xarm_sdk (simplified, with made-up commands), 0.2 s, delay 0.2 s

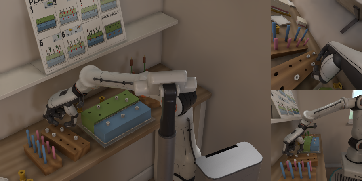R 542 320 57, 2 3 -100, 60 80 4, 9, tips 24 45 155, 25 88 156, 9 61 105, -14 57 94, -30 55 84. Base. Camera -924 670 1292, 74 -35 -58, -43 -90 0
arm.set_servo_cartesian([542.1, 320.0, 57.0, 177.9, -0.1, 143.0])
arm.set_gripper_position(55)
arm.move_thumb(24.1, 44.8, 154.7)
arm.move_index(24.8, 88.4, 156.5)
arm.move_middle(9.0, 61.2, 104.7)
arm.move_ring(-14.0, 56.8, 94.0)
arm.move_little(-29.9, 55.4, 84.2)
base.move(0.0, 0.0, 0.0)

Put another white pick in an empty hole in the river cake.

arm.set_servo_cartesian([536.5, 322.2, 39.2, 177.6, 0.1, 143.1])
arm.move_index(24.6, 88.5, 155.9)
arm.move_middle(9.2, 61.3, 104.2)
arm.move_ring(-14.0, 57.0, 93.9)
arm.move_little(-29.5, 55.3, 84.2)
base.move(0.1, -0.1, 0.0)
